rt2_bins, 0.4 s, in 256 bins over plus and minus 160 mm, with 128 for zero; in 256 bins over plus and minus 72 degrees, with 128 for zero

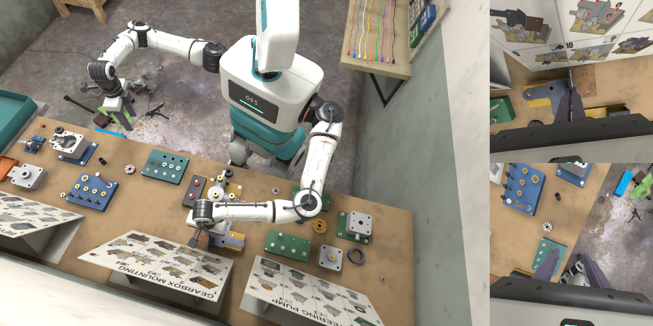R 400 -400 213, 0 0 -100, -82 -57 0, 60. L 536 103 64, 0 0 -100, 35 -94 0, 4. Base. Camera 674 333 1090, -39 -26 -88, -59 81 2

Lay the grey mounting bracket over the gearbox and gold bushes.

0 128 128 128 128 128 128 136 128 127 177 128 128 128 255 128 128 128
